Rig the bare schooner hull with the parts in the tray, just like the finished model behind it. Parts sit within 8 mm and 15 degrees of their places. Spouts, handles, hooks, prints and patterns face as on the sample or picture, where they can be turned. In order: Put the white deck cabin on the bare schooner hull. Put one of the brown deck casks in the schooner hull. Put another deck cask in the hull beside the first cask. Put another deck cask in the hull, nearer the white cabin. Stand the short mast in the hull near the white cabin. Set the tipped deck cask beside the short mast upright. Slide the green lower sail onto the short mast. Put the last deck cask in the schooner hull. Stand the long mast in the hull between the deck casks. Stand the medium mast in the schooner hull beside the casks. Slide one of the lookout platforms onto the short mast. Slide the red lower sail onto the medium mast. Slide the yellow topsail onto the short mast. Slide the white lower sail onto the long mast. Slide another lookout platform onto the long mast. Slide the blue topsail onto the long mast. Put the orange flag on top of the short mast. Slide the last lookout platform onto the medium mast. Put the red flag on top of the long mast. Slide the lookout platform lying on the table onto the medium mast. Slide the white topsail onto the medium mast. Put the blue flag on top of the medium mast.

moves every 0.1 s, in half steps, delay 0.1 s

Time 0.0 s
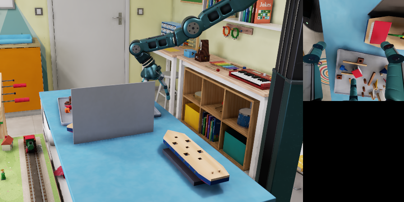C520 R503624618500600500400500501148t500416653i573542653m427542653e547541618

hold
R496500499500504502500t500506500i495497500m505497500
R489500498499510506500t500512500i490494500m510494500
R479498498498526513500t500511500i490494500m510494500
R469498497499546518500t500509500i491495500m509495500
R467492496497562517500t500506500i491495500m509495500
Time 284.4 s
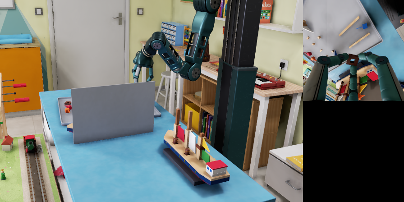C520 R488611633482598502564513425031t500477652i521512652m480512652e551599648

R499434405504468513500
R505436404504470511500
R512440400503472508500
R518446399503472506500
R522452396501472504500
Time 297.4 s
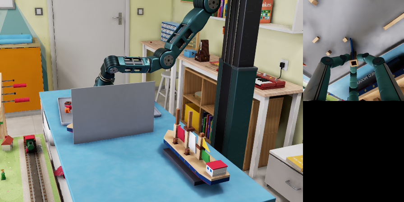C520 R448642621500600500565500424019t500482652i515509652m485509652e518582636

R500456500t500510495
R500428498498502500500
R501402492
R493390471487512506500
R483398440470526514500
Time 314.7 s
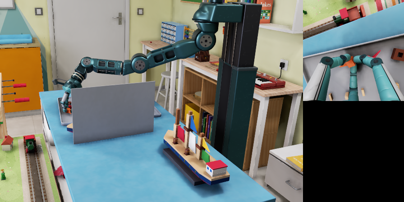C520 R400649632473596493541518589013t500482652i508505649m485509652e489593656

R500456500i495497497m511490493e500460500
R500446500i497498498m511490493e500456500
R502450500m511490493e500460500
R502456500m511490493e500460500
R500468500m511490493e500456500
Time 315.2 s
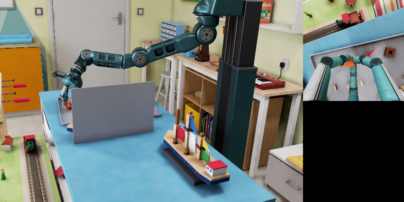C520 R400638632473596493541518589012t500482652i507504648m484509652e489584656

R500482500m511490493e500468500
Rm511490493
Rm511490493
Rm511490493
Rm511489493
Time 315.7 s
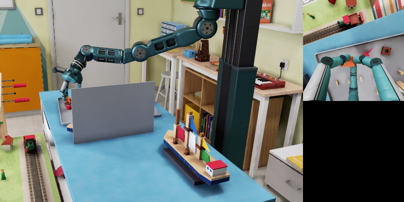C520 R400634632473596493541518589012t500482652i507504648m484509652e489578656

Rm511489493
R500492500502498502500m511489493
R498484500503498504500m511489493
R497470494508492509500m511489493
R496454489515486516500m511489493
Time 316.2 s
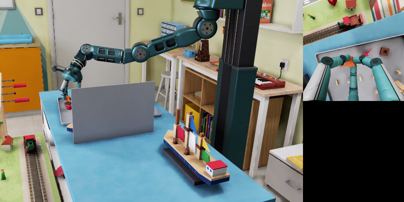C520 R400632632472596494540517590012t500482652i507504648m484509652e489579656

R490436477525474528500m511489493
R480426467534464543500i498498498m511489493
R477420453539456550500i498498498m511489493
R481420442539454550500i498498498m510489493
R490422433541452547500i498498498m510489493
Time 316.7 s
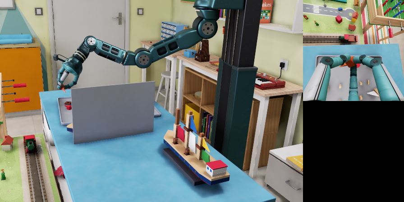C520 R395614625442581506509499600012t500482652i507504648m484509652e492585649

R499424425543450545500i498498499m510489493
R511428415544448543500i498498499m510489494
R520432407544446541500i498498499m510489494
R529438399545444537500i498498499m510489494
R534442394545444535500i498498499m511489493
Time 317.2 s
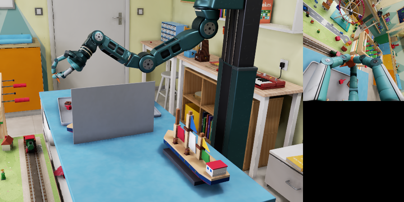C520 R396594603414551497472458587012t500482652i507504648m484509652e496587639

R543448389545442533500i498498499m511489493
R550454385546442530500i498498498m511489493
R558458384546442530500i498498498m511488493
R563466387542442529500i498498499m511488494
R570470390540442527500i498498499m510488493
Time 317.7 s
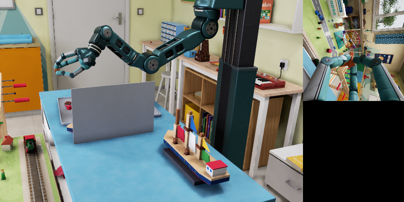C520 R410581570412532465456418536012t500482652i507504648m484509652e501585623

R574472391540442527500i498498499m510488493
R580476394537442526500i498498499m510488493
R585480395535442526500t499511495i498498499m510489494
R589482398534444528500t499511495i498498499m510488494
R594484402532444529500t499511495i498498498m510488493
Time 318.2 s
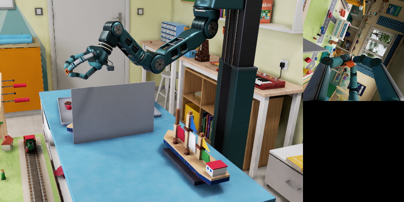C520 R429575545429529436469405491012t500482652i507504648m484509652e506582614

R599486407530442529500t499511495i498498499m510488493
R602486410528442530500t499511495i498498499m510488493
R604490414526442532500t499511495i499498499m510488493
R607492418526442534500t499511495i498498498m510488493
R610494423527442536500t499511495i498497498m510488493
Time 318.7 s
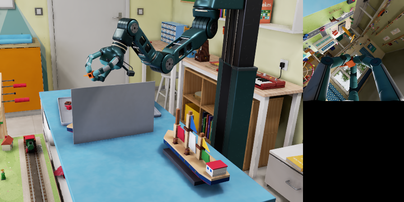C520 R459572518462534414513410459012t500482652i507504648m484509652e516578600

R615494426525440538500t499511495i499498499m510488493
R617498430524438540500t499511495i499498499m510488493
R618500436524438542500t499511495i499498499m510488493
R618504444524440544500t499511495i499498499m510488493
R617508450525440546500t499511495i499497499m509488494
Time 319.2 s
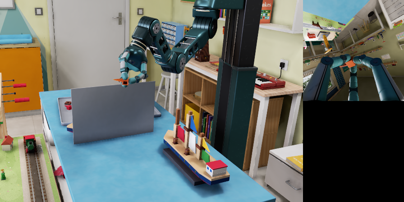C520 R487572502493545411560431460012t500482652i507504648m484509652e526576592

R614512457525440548500t499511495i499497499m509488494
R611516464525440550500t499511495i499497499m509488493
R605520471525442550500t499511495i499497499m510488493
R600524478527444550500t499511495i499497499m510488493
R593526485531444549500t499511495i499497499m509488494
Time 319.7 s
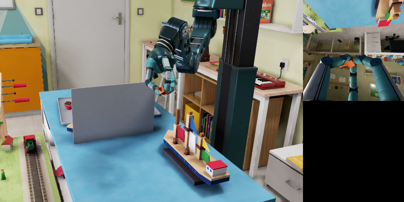C520 R518577492513569429597477496012t500482652i507504648m484509652e543573583

R588530490533446549500t499511495i499497499m509488494
R579532496535448549500t499511495i499497499m509488494
R572534503539448550500t499511495i499497499m510488493
R563534511543450547500t499511495i499497499m510487493
R556536516545452545500t499511495i499497499m509488494
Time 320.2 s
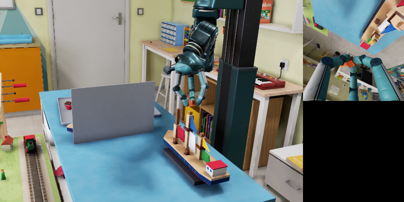C520 R538586493505592462591512541012t500482652i507504648m484509652e558569578

R547538522549454544500t499511495i499497499m509488494
R541538525551458544500t499511495i499497499m509488494
R532542521544464539500t499511495i499497499m510488493
R524548512532474531500t499511495i499497499m510488493
R511542504518486519500t499511495i499497499m510488494
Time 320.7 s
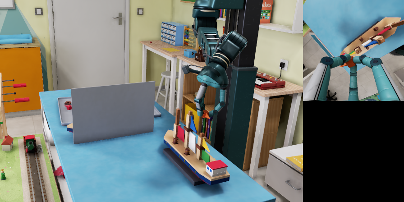C520 R546596498480598496566517573013t500482652i507504648m484509652e568564576

R502528502508494509500t499511495i499497499m509488494
R498514500t499511495i499497499m509488494
Rt499511495i499497499m510488493
Rt499511495i499497499m510488493
R500500500t499511495i499497499m510488493
Rt499511495i499497499m510488494
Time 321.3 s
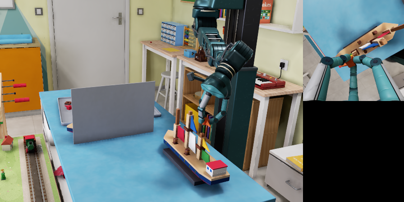C520 R547601499474596500562517576013t500482652i507504648m484509652e571564576

Rt499511495i499497499m509488494
R498500502t499511495i499497499m509488494
Rt499511495i499497499m510488493
Rt499511495i499497499m510488493
R500498502t499511495i499497499m510488493
Rt499511495i499497499m510488494
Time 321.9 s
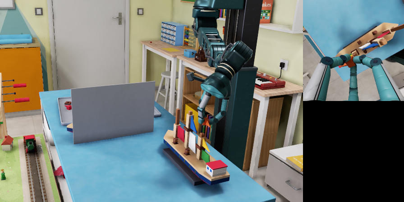C520 R547602499474596500562517576013t500482652i507504648m484509652e571564577

Rt499511495i499497499m509488494
R498504502497500496500t499511495i499497499m509488494
R494514509494498489500t499511495i499497499m510488493
R488522514493496483500t499511495i499497499m510488493
R487526517493496481500t499511495i499497499m510488493
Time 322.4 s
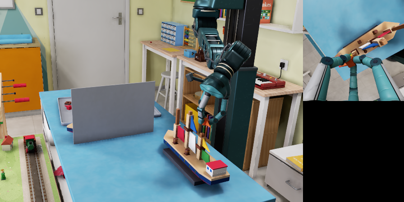C520 R547603500477597498562517576013t500482652i507504648m484509652e570569578

R490520514493498483500t499511495i499497499m510488494
R496512509496498491500t499511495i499497499m510488494
Rt499511495i499497499m510488494
Rt499511495i499497499m510488493
Rt499511495i499497499m510488493
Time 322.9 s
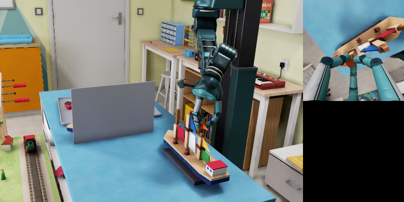C520 R545607502488599493562513577013t500482652i507504648m484509652e565578581

Rt499511495i499497499m510488493
Rt499511495i499496499m509488494
R500508500500500498500t499511495i499496499m509488494
R500520500497500496500t499511495i499496498m510488493
R498522500t499511495i500496498m510488493
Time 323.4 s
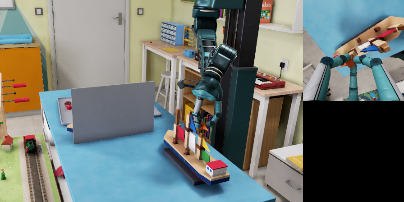C520 R545608502488599493562513577012t500482652i507504648m484509652e565578581

R498516500t499511495i500496498m510488493
R500512500t499511495i500496499m509488494
R500512500t499511495i500496499m509488494
R500508500t499511495i500496499m509488494
Rt499511495i499496499m509488494
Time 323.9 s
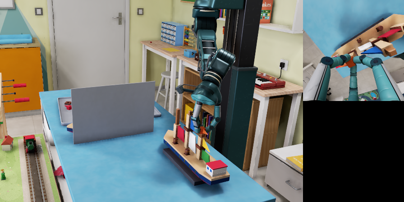C520 R545611502489599492562513577013t500482652i507504648m484509652e565580582

Rt499511495i500496499m509488494
Rt499511495i500496499m509488494
R500504500t499511495i500496499m509489494
R500488500t499511495i500496499m509489494
R500472500t499511495i500496499m509489494
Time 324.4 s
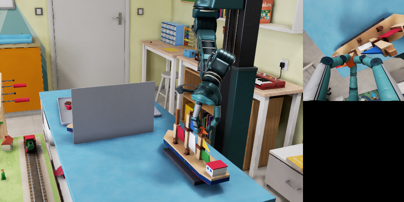C520 R545611502489599492562513577013t500482652i507504648m484509652e565580582

R500456500t499511495i500496499m509488494
R500456502498500500500t499511495i500496499m509488494
R500468500t499511495i500496499m509488494
Rt499511495i500496499m509488494
Rt499511495i500496499m510488494
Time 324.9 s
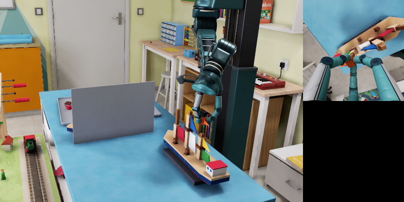C520 R545603502489599491562514577013t500482652i507504648m484509652e565577580

Rt499511495i500496499m510488494
R500502500t499511495i500496499m510488493
R500512502502500498500t499511495i500496499m510488493
R500524502501500494500t499511495i500496499m510488493
R498532500t499511495i500496499m509489494
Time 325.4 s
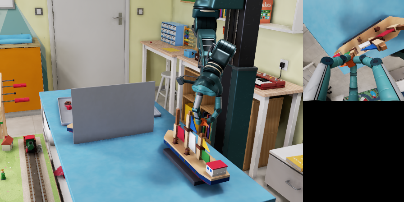C520 R545604502490599492562513577013t500482652i507504648m484509652e565577580

R498534500t499511495i500496499m509489494
R500526500t499511495i500496499m510488494
R500518500t499511495i500496499m510488494
R502512500t499511495i500496499m510488494
R500512500t499511495i500496499m510488493
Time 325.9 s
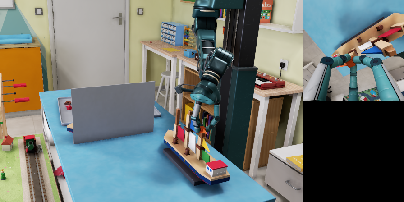C520 R545611502492599491563512577013t500482652i507504648m484509652e564580582

Rt499511495i500496499m510489494
Rt499511495i500496499m509489494
R500506500502500500500t499511495i500496499m509489494
Rt499511495i500496499m509489494
Rt499511495i500496499m509489494
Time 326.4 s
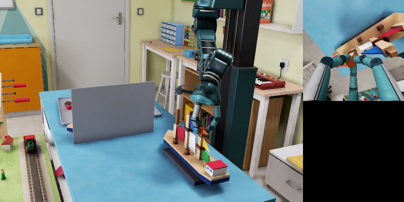C520 R545612502492599491563512577013t500482652i507504648m484509652e564580582

R500504500t499511495i500496499m509489494
R500490500t499511495i500496499m509489494
R500472500t499511495i500495499m509489494
R500458500t499511495i500495499m509489494
R500456502t499511495i500495499m509489494
